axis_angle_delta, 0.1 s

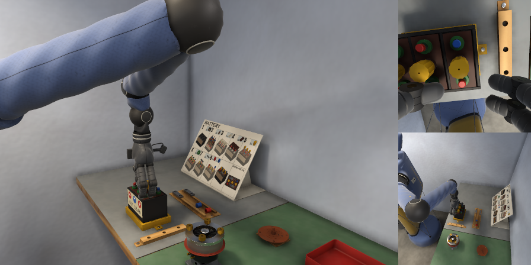R 560 -304 130, -1 1 -100, -45 -89 -1, 54, tips 0 -37 162, 15 39 167, -15 39 168. Base. Camera -54 -1042 558, 76 61 -23, 63 -78 1

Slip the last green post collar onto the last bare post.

position: 0.7 0.3 1.4; rotation: -0.69 0.60 0.39 0.8; gripper: 6.5; thumb: 0.0 -1.0 0.3; index: 0.0 0.0 0.0; middle: 0.0 0.0 0.0
